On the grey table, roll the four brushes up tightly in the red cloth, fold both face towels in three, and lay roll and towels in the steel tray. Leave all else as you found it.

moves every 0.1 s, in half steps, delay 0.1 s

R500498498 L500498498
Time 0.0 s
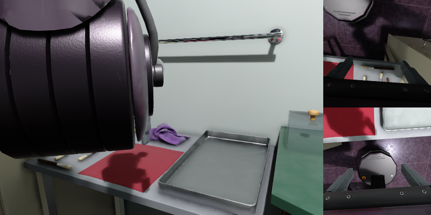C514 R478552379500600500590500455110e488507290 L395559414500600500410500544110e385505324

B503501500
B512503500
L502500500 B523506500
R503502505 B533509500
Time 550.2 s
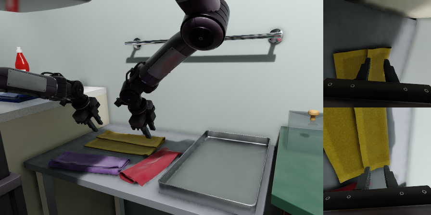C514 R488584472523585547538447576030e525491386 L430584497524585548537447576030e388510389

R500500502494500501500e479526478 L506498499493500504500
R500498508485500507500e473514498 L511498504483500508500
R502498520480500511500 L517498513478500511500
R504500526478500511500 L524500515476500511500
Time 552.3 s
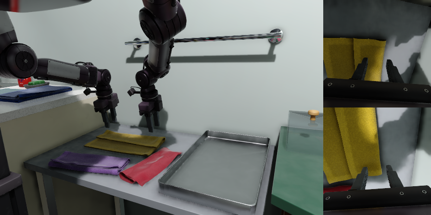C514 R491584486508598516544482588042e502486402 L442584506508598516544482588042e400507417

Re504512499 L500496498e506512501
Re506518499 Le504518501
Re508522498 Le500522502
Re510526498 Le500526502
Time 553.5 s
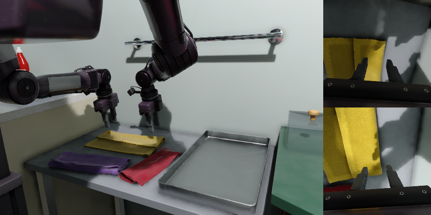C514 R491583486508598516544482588042e509507398 L442584506508598516544482588042e399526415

Re495536505 Le504538507
Re495536507 Le502538508
Re493536508 Le502538510
Re492536508 Le504538509
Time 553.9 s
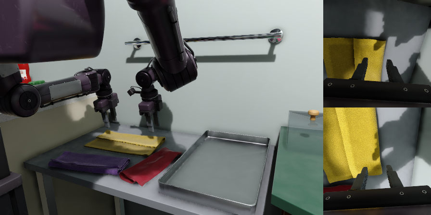C514 R491584486508598516544482588042e509516397 L442584506508598516544482588042e399535415

Re490530508 Le504534509
Re492524508 Le504526509
R500498498e492516508 Le504520509
Re493512508 L500500498e504516507
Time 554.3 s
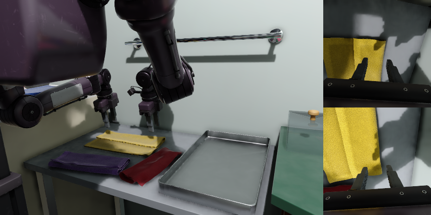C514 R491583486508598516544482588042e507524398 L442584506508598516544482588042e399542416

R502500498 Le503510505
hold
hold
hold
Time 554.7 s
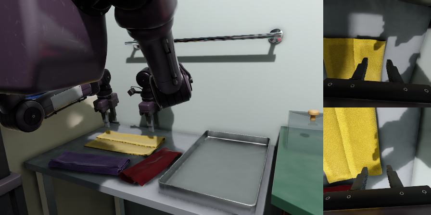C514 R491584486508598516544482588042e506526399 L442584506508598516544482588042e399545416

R498510500493500504495 L507510503495500503494
R497518505487500507500 L514518507487500505500
R498522509487500507500 L514522509485500507500
R499520506487500507500 L512520508487500507500
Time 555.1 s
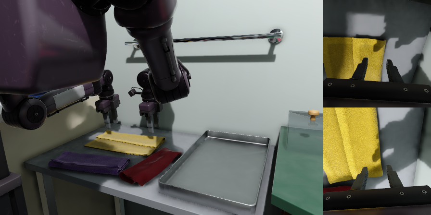C514 R491585486506599513544486589042e505523402 L443585507506599513544486589042e401544420

R498518502487500507500 L509518502487500507500
R500516498487500507500 L506516501487502505500
R499516496493500504500 L504516499493502504500
R499514496 L502516498
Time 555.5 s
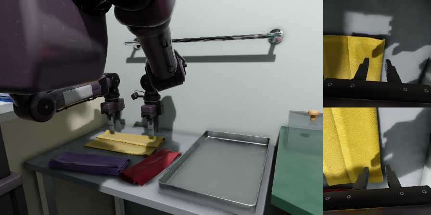C514 R490590488500600501544499590037e503516408 L446590509501600501545499589036e405541427

R501514494 L499516496
R501514494 L499514496
R501514494 L500514498
R499512496500500500500 L500512498
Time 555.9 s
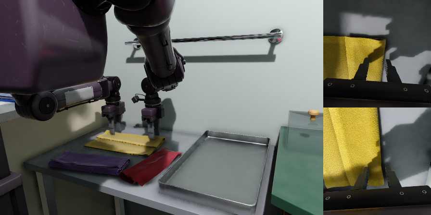C514 R490594488500600500544500590037e502516409 L446594509500600500545500589036e405540427

R501508496 L500506498
hold
hold
hold
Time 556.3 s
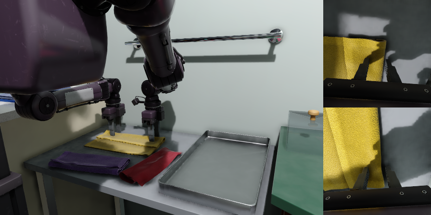C514 R490596488500600500544500590037e502515409 L446596509500600500545500589036e405540427

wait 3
R499498494 L501498496
hold
L499500496
hold
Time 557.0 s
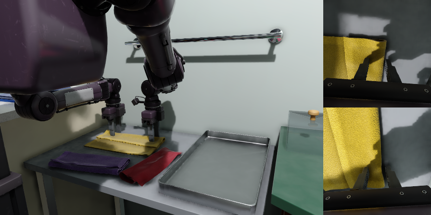C514 R490596488500600500544500590037e502516409 L446596508500600500545500589036e405540427

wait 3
R501500496 L500500498
R501502496 L500502498
hold
R499500496500500500497 L502502498500500500497
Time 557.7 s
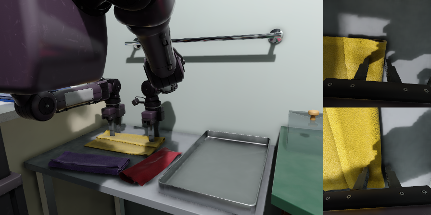C514 R490596488500600500544500590037e502516409 L446596508500600500545500589036e405540427

hold
R499500496500500500497 L500500498500500500497
L500502498500500500497
R501500496500500500497
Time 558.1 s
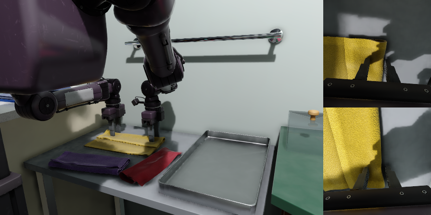C514 R490596488500600499544500590034e502515409 L446596508500600499545501589033e405540427

R502500498500500500497 L500502498502500500497
hold
R500500498502500500497 L500502498500500500497
hold
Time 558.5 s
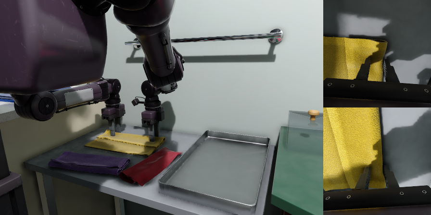C514 R490596488500600499544501590028e502515409 L446596508500600500545500589027e405540427

R501500496500500500497 L502504500502500500497
hold
R502502498500500500497 L500502498500500500497
hold
